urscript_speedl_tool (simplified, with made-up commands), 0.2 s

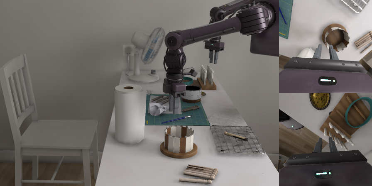R 448 514 2235, 0 100 0, -68 -1 74, 22. L 141 532 1439, 0 100 0, 35 0 -94, 25. Base. Camera 687, 0 31 95, 100 0 0

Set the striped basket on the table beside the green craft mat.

right: speedl(in_tool([0.000, 0.000, 0.000, 0.00, 0.00, 0.00]), a=5)
right: rq_move(204)
left: speedl(in_tool([0.002, -0.005, 0.062, 0.00, 0.00, 0.00]), a=5)
left: rq_move(196)
set_base([0.000, 0.000, 0.00])
